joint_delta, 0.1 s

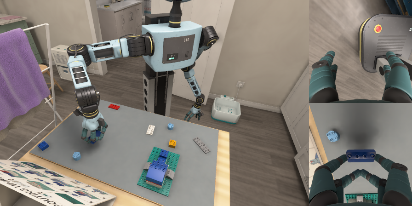R joints 106 104 -113 106 -96 85 50, 335 -528 915, 0 -1 -100, -67 74 -1, 56, tips 18 -35 130, 19 37 131, -19 5 124, -19 -5 124. L joints -34 -7 24 68 -154 42 -134, 59 268 468, 0 -17 -98, 0 -98 17, 112, tips 19 66 131, 19 -66 131, -19 -66 131, -19 66 131. Torso joints 701. Base. Camera 876 -520 1499, -70 35 -62, 43 90 3

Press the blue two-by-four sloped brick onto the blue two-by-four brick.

R489366501489541480309485t500536488i500448477m500484490r500516490 L500500500500501500500500i500500500m500500500r500500500 B500500500
